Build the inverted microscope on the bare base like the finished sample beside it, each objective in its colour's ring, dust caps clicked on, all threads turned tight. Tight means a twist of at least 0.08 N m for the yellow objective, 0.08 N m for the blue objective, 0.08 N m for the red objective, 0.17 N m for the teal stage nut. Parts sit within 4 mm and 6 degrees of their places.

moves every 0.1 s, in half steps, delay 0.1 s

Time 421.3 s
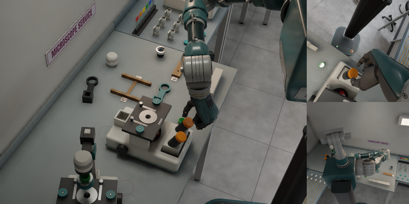C548 R543759467459589518582545463022t515521624i515573625m507543574r490541564l478539559e549698544

Rt500511500i500489500r500500501
Rt500511500i500489500
Rt500505500i500494500
Rt501504499i501495499r500500499l501500499
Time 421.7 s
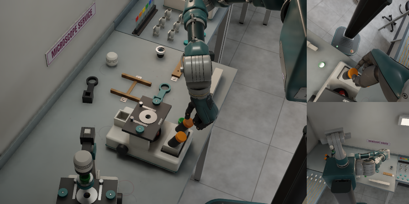C548 R543759467459589518582545463006t515532624i515562625m507543574r490540566l478539560e549698544

Rt500501500i500497500r499500500l501500500
Rt500502500i500497500r500500501
Rt500502501r500500501
Rt500503499i500496499r500500499
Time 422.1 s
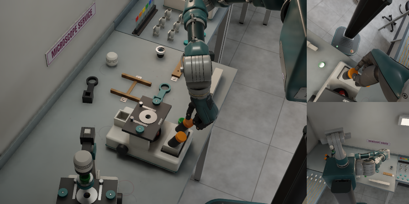C548 R543759467459589518582545463002t515534624i516558625m507543574r490540566l479539560e549698544

Rt500500501i500500501r500500499
R500502497t500503499i500498499
R499506499t500500501i500501500
R497510500
R497512500t500499500
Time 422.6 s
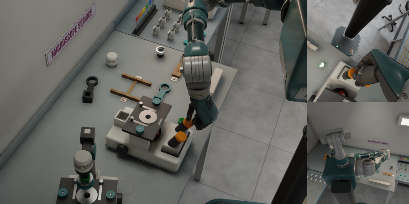C548 R543759467459589518582545463000t515537624i516556625m507543574r490540566l479539560e549698544

R493516502i499503501
R492520503
R492522503500500500500t499500500i499505502
R490522505t499501500i499506502
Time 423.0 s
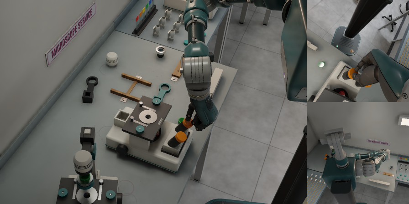C548 R543760467459589518582545463000t516535624i516554624m507543574r490540566l479539560e549698544

Ri499508502
R487522505
Rt498502500i498510503
hold
Rt500506498i500499500m500500499l500500499
R490518505t500512497i501494498m500500497r500500497l500500497
